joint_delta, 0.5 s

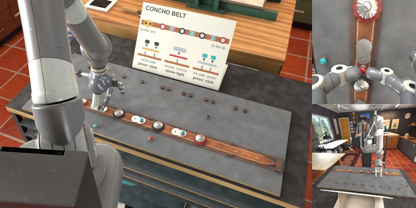R joints -19 34 -18 123 15 30 -7, 497 29 51, 0 0 -100, 96 -29 0, 8, tips 0 -18 158, 30 95 176, 0 13 160, -30 94 177. Torso joints 829. Base. Camera -344 -231 958, 69 5 -73, 7 -100 1

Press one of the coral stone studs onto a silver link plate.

R491510502496505491509492t500507496i500500500m500490495r500500500 B500500500
